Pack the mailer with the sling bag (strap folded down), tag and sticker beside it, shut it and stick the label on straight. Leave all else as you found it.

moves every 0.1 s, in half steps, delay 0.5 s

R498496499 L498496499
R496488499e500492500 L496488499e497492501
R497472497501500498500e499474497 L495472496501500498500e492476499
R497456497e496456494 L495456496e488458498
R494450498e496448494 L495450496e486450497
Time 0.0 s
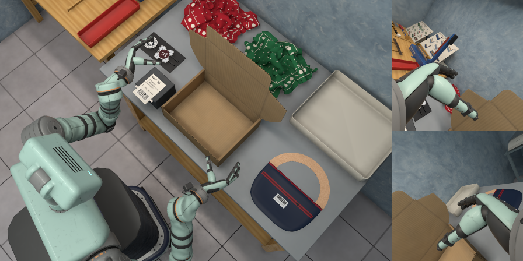C571 R513783321519511598597513479081t513490603i518589604m503590605e472830234 L459758410595508530531497405081t513510603i518411604m503411605e401824374

R496452499e496448494 L496452499e484450496
R500464500e493452489 L500464500e477456498
R502482501499500502500e492464486 L504482501499500502500e473470498
R503498499 L502498501e484490498
hold
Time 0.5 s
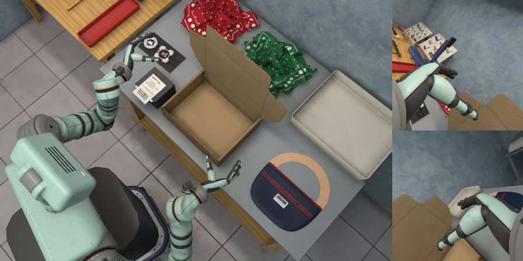C571 R513776321519510598597512479081t513490603i518589604m503590605e472825233 L459750409595507531531497405081t513510603i518411604m503411605e401819374

L500498500
hold
hold
R498496495495498496500t500505501i500495501m500495500 L499500491504502501500t500495501i500505501m500505500
R499502491491496490500t500510501i500490501m500489500 L503506482509506505500t500490501i500510501m500511500
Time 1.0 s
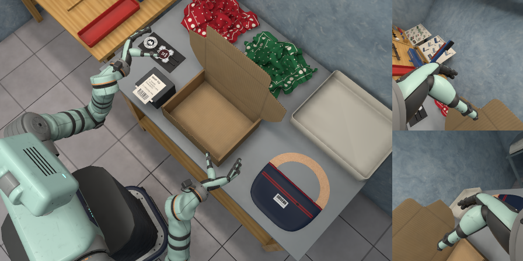C571 R513771321519511598597513479081t513490603i518589604m503590605e470814231 L459745410595508531531497405081t513510603i518411604m503411605e395809373

R502506484485492484500t500511501i500488501m500488500 L508514473515512512500t500489501i500512501m500512500
R504510478480490480500t500513500i500488500m500488500 L513522466520514516500t500487500i500512500m500512500
R504512478477488476500t500504500i500498500m500499500 L516526459523516517500t500496500i500502500m500501500
R504512478476488474500t501517500i500490500m500495500e526464437 L516528457525518518500t500482500i500510500m500506500e446500524
R505512476476488474500t500503500i500497500m500496500e526460437 L516528459523520517500t500497500i500503500m500504500e449494528
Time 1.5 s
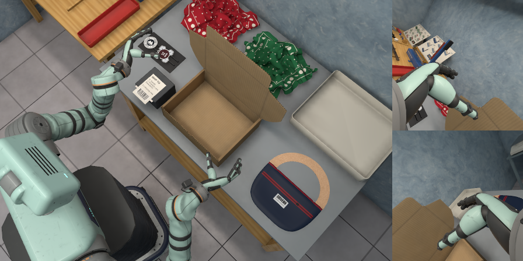C571 R514771321519513597597510480081t513492604i518586605m503587605e471814230 L460746409595509530530500405081t513508604i518414605m503413605e395810373

R502512477475488476500t500512500i500493500e522458442 L516528459523520517500t500486499i500508500m500506500e457492524
R502512477477488476500t499496500i500501500e518458447 L516528459523518517500t500504500i500499500m500502500e464490523
R504512478477488476500e515456450 L516528459523518517500t500504500
R504514478475488476500e515456454 L516526459525518518500
R504514478476488474500e514454456 L516526459523518517500
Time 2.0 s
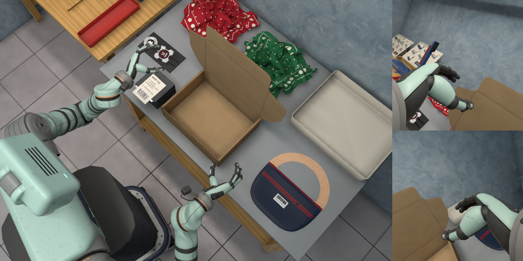C571 R515775315514529595598485490053t513508605i518572606m503576605e476807216 L464754398596519519514523404052t513491605i518428606m503425605e384811376

R504512478476488474500 L516528457523520517500
R502512477475488476500 L516528459523518517500
R502514479475488476500 L516526459523518517500
R502512479475488476500 L516526457523518519500e501476526
R502512479477488476500 L518526460523518519500
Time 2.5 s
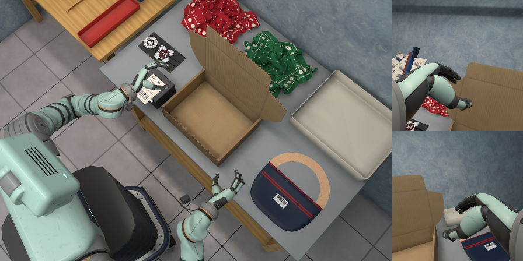C571 R516781309512548587592462508051t512508605i518571606m503572605e481796201 L469763387594533509493546411051t513492605i518429606m504428605e374809383

R502514479477488476500 L518528460525518518500
R502514479475488476500 L516528457525518518500
R502512479476488474500 L516526457523518519500
R502512479476488474500 L516526457523520517500
R502514479475488476500 L516526457523520517500e523476517
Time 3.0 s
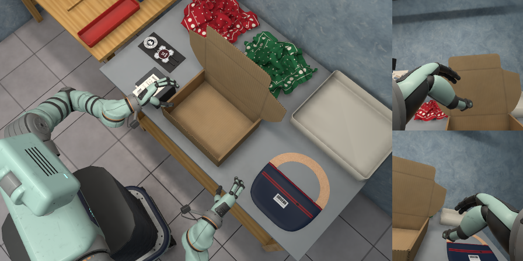C571 R518786302517564575578445529052t512507605i518571606m503572605e484783191 L474772375588548503469561427052t513493605i518429606m504428605e373804388

R502514479477488476500 L516528459523518519500e530476516
R501512481479490477500 L516528459523518519500e532480510
R501508485483492483500 L516526457523518517500e536482507
R499504491487494489500 L516526457523518517500e539482504
L516528459523518517500e540482502
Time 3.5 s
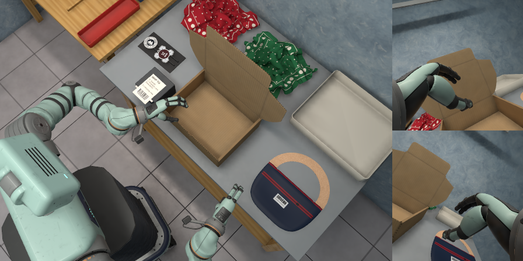C571 R519791296526575561559437551052t512507605i518571606m503572605e484771184 L479781363579562502447569450052t513493605i518429606m504428605e377800392

L514524463521516517500e539482500
R498496499 L511518470517512513500
L505510481510508508500
L499502491
hold
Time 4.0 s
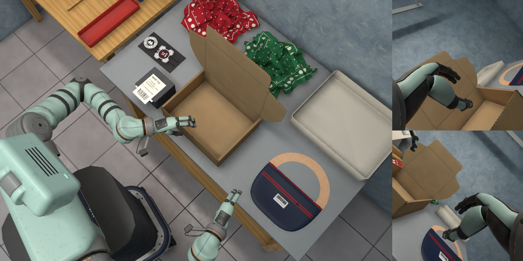C571 R520794292535579551544438565052t512507605i518571606m503572605e484763182 L485790351567574505429566476052t513493605i518429606m504428605e387795394

hold
hold
hold
hold
R496494500 L496494500
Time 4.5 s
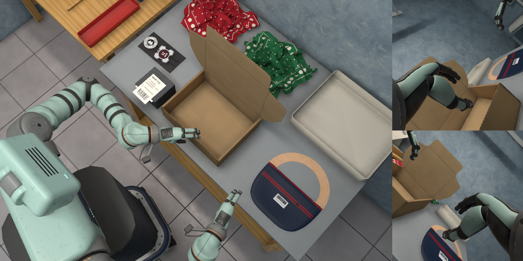C571 R520794292534579551544438565052t512507605i518571606m503572605e484763182 L487794345561578509422562489052t513493605i518429606m504428605e393792393

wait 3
B501498501
B503491503
B506481507
B510472511
B513463514
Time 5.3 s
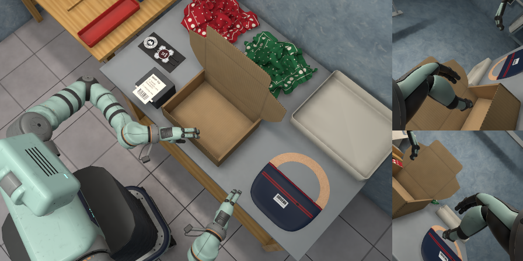C571 R520794292534579551544438565052t512507605i518571606m503572605e484763182 L487794345561579509422562489052t513493605i518429606m504428605e393792394

R505500493 B516455516
B518449519
B520444521
B521441522
B522439523
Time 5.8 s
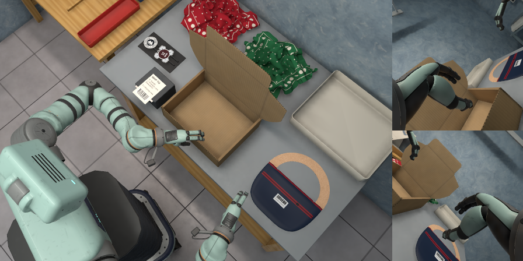C571 R527794290533579552542439566052t512507605i518571606m503572605e493763179 L492794342561578510423562487052t513493605i518429606m504428605e397792388

B523438523
R498498499 B522440522
B521443521
L495496502500500500500 B519446520
B517452518
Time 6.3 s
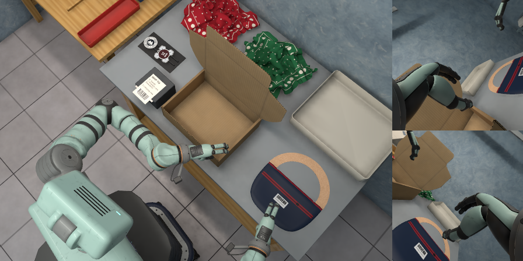C571 R552794281529579554537438570052t512507605i518571606m503572605e524763168 L513794330560578515424562481052t513493605i518429606m504428605e413792370

B514460515
B511468512
B508476509
B505486505
hold
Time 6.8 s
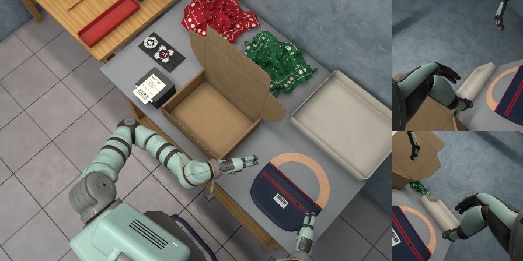C571 R579794274524579557531439572052t512507605i518571606m503572605e561763159 L536794320558579520425562475052t513493605i518429606m504428605e433792351

hold
R498508510495500502500 L502510507498500506500 B500500500
R509526521487502506500 L519526512495498513500
R525550535477504509500 L537548521492496521500
R531568548470504512500 L546568530487496529500
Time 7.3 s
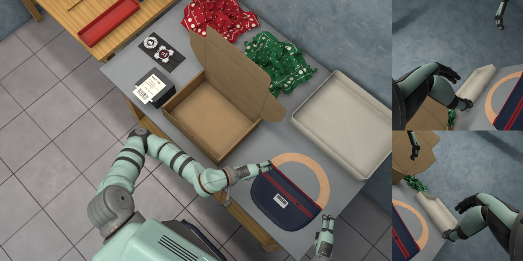C571 R590794271522579557529438573052t512507605i518571606m503572605e579763156 L546794316558579522426562472052t513493605i518429606m504428605e443792343

R528574556467504513500 L549574536485496533500e547480501
R525574557467504513500 L548576537485496533500e554476499
R525574557465504512500 L547576535485496533500
R526574555465504512500 L547574535485496533500
R525568548470504512500 L542568531487496529500
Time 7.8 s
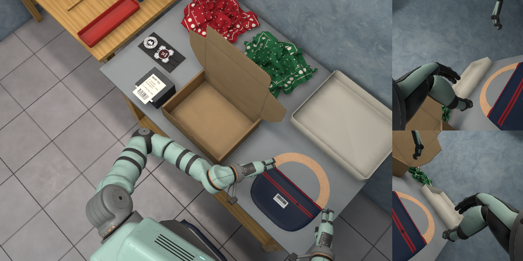C571 R593803277519586547533450580052t512507605i518571606m503572605e583764163 L551803320547586519420551468052t513493605i518429606m504428605e447792342

R520558538475504510500 L534560524491498524500
R512550526482502508500 L521550517494498517500
R508544514487502506500 L511542511496500511500
R505536508490500503500 L506536507496500509500
R502528505493500502500 L502530505495500507500
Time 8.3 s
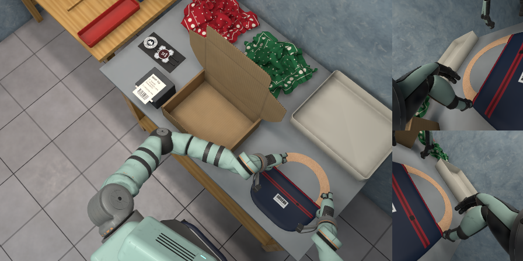C571 R601826292507598516541482590052t512507605i518571606m503572605e590768190 L564826330516598507410518460052t513493605i518429606m504428605e463787340

R499514502 L499516502
R498510499t501501500 L497510501
hold
hold
Rt502501500
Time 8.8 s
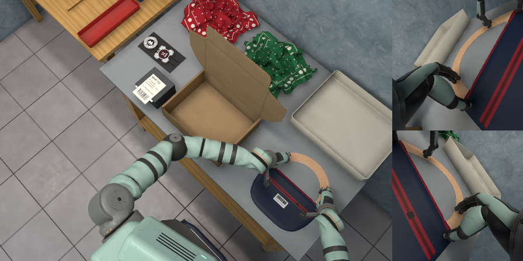C571 R604839298501600502542498591053t512506605i518571606m503572605e589771205 L569839333502600501409502458052t513493605i518429606m504428605e473786334

Rt502503500i500498500m500497500 Lt500497500i500502500m500503500
Rt502505500i500496500m500495500 Lt500495500i500504500m500505500
hold
Rt501506500i500496499m500495500 Li500504500m500505500
Ri500495499m500495500 Lt500495500i500505500m500505500
Ri500495500m500495500 Li500505500m500505500
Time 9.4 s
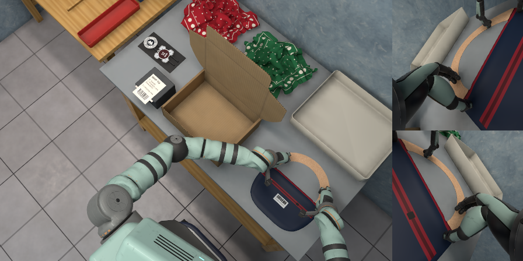C571 R604839298501600500543500591053t511506604i518571606m503571605e589772207 L569839333501600500409500458052t512493604i518429606m504429605e474785333

Ri500495500m500495500 Lt500499500i500506500m500505500
Rt501506500m500495500 Li500506500m500505500
Rt501501500i500495500m500495500 Li500506500m500505500
Ri500496500m500496500 Li500507499m500505500
Ri500496500m500496500 Li500507499m500505500
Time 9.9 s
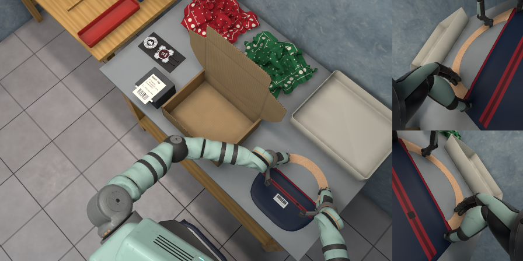C571 R604840298501600500543499591046t511507604i518565605m503566605e589772207 L569839333501600500409501458046t512493604i518435606m504435605e474785333

R501508498i500496500m500496500 Li500506500m500505500
Ri500496500m500496500 Li500504500m500505500
Ri500496500m500496500 Li500504500m500505500
Ri500496500m500496500 Li500505500m500505500
Ri500496500m500496500 Li500505500m500505500
